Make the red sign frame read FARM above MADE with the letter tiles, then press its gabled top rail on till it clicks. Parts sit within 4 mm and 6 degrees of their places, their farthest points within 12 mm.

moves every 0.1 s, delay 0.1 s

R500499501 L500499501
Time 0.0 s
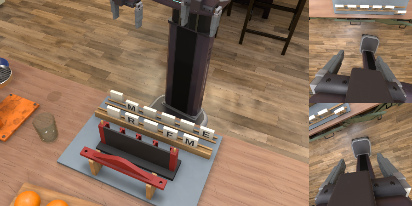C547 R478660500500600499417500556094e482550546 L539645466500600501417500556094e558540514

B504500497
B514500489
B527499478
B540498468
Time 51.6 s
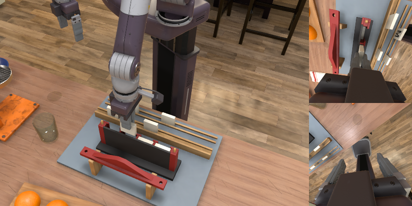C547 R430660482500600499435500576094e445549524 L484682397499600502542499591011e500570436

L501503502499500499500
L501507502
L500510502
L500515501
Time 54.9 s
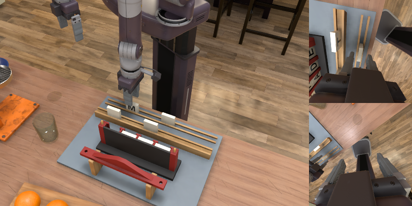C547 R430660482500600499435500576094e445549524 L484705444499600501545500589038e492578453

L501509501501498500500
L501511500
L501510500
L500508501
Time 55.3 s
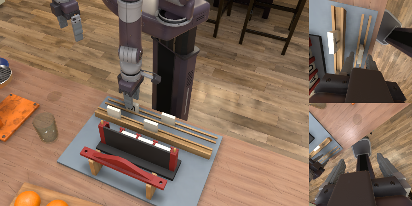C547 R429660482500600499435500576094e445549524 L484709444499600502543499590038e492582452

L500506501499500500462
hold
hold
hold
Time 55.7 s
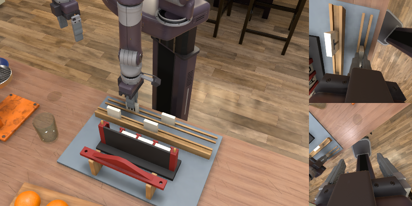C547 R429660482500600499435500576094e445549524 L484711444499600501543499590011e492584452

L501499501
hold
Re499500500 Le503501505
Le506502508
Re501501502 L501496502e506499509
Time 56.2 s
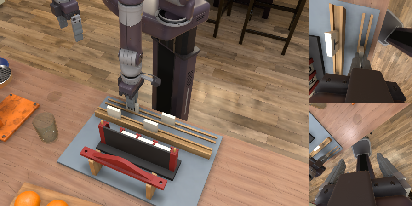C547 R429660482500600499435500576094e445550525 L484711443499600501543499590011e493585454

L501489502e505492507
Re499497498 L500479500500493499500e503482504
Re500500499 L499470495500477499500e502473502
Re500502501 L498466491501462500500e503471501
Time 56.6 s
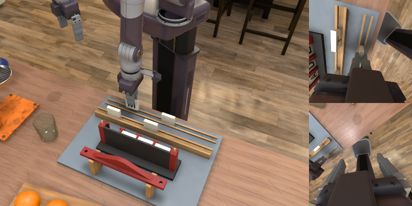C547 R430660482500600499435500576094e445549524 L484705443499600501536500593011e495581456

Re500502501 L497469488501451500500e504475500
L496474485501445499500
L495477482500442499500
L494479479500442499500
